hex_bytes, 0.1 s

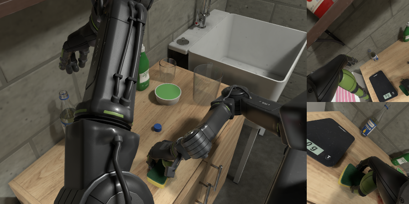R 22 775 528, 0 100 1, -82 0 58, 41, tips 15 13 124, 24 69 126, 6 69 126, -10 41 65, -22 39 59. L -113 335 463, 0 100 0, 82 0 -57, 96, tips 15 12 123, 21 -106 124, 4 -106 125, -13 -107 122, -28 -104 102. Camera 1598, 0 67 74, 100 0 0

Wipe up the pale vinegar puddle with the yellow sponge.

7E07887FB7F3808802B99800800800800800800800800800800800800800800800800800800800800800000800800800800800800800800800800800800800800800
